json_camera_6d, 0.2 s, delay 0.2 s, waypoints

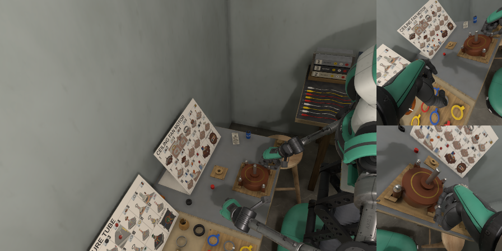R 403 208 1400, 14 71 69, -85 -26 45, 1, tips 18 35 106, 21 58 108, 6 43 65, -10 41 58, -21 41 52. L 196 354 1107, 29 62 73, 52 54 -66, 31, tips 16 -15 107, 16 -78 108, 6 -44 75, -10 -40 66, -22 -39 59. Base. Camera 1235, -13 -71 -70
{"right": {"position": [0.403, 0.208, 1.400], "rotation": [-0.500, 0.652, -0.571, -0.854, -0.262, 0.449], "gripper": 0.001, "thumb": [0.018, 0.035, 0.106], "index": [0.021, 0.058, 0.108], "middle": [0.006, 0.043, 0.065], "ring": [-0.010, 0.041, 0.058], "little": [-0.021, 0.041, 0.052]}, "left": {"position": [0.196, 0.354, 1.107], "rotation": [0.807, -0.568, 0.164, 0.517, 0.542, -0.662], "gripper": 0.031, "thumb": [0.016, -0.015, 0.107], "index": [0.016, -0.078, 0.108], "middle": [0.006, -0.044, 0.075], "ring": [-0.010, -0.040, 0.066], "little": [-0.022, -0.039, 0.059]}, "base": [0.000, 0.000, 0.000]}

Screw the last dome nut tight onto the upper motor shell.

{"right": {"position": [0.401, 0.208, 1.400], "rotation": [-0.182, 0.709, -0.681, -0.973, -0.030, 0.228], "gripper": 0.003, "thumb": [0.018, 0.033, 0.106], "index": [0.021, 0.060, 0.108], "middle": [0.006, 0.043, 0.066], "ring": [-0.010, 0.040, 0.059], "little": [-0.021, 0.040, 0.053]}, "left": {"position": [0.196, 0.355, 1.107], "rotation": [0.807, -0.568, 0.164, 0.517, 0.542, -0.663], "gripper": 0.030, "thumb": [0.016, -0.014, 0.107], "index": [0.016, -0.079, 0.108], "middle": [0.006, -0.044, 0.075], "ring": [-0.010, -0.041, 0.066], "little": [-0.021, -0.039, 0.060]}, "base": [0.000, 0.000, -0.001]}
